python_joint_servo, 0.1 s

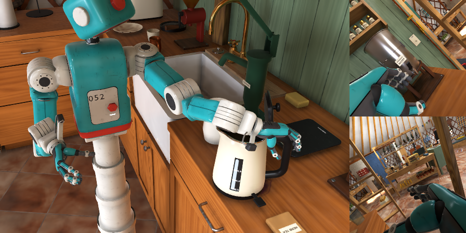R joints 2 9 4 140 29 -60 75, 348 -99 215, 53 83 -17, 84 -54 -3, 63, tips 10 -8 81, 14 69 82, 3 70 83, -8 70 80, -19 69 68. L joints 79 10 -5 35 -47 -73 67, 516 331 250, 31 40 -86, -24 -84 -48, 35, tips 10 -9 82, 14 -53 83, 3 -53 83, -8 -54 80, -19 -55 72. Torso joints 484. Camera 948 -125 721, -77 32 -55, 38 93 0
right.servo_j([0.035, 0.153, 0.075, 2.452, 0.515, -1.049, 1.308])
right.gripper.move(0.063)
right.move_thumb(0.010, -0.008, 0.081)
right.move_index(0.014, 0.069, 0.082)
right.move_middle(0.003, 0.070, 0.083)
right.move_ring(-0.008, 0.070, 0.080)
right.move_little(-0.019, 0.069, 0.068)
left.servo_j([1.371, 0.177, -0.096, 0.617, -0.824, -1.277, 1.174])
left.gripper.move(0.035)
left.move_thumb(0.010, -0.009, 0.082)
left.move_index(0.014, -0.053, 0.083)
left.move_middle(0.003, -0.053, 0.083)
left.move_ring(-0.008, -0.054, 0.080)
left.move_little(-0.019, -0.055, 0.072)
torso.move(0.484)

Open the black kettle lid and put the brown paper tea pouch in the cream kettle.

right.servo_j([0.048, 0.152, 0.079, 2.465, 0.514, -1.067, 1.313])
left.servo_j([1.360, 0.178, -0.081, 0.669, -0.826, -1.296, 1.142])
left.move_thumb(0.010, -0.008, 0.082)
left.move_ring(-0.008, -0.055, 0.080)
torso.move(0.461)
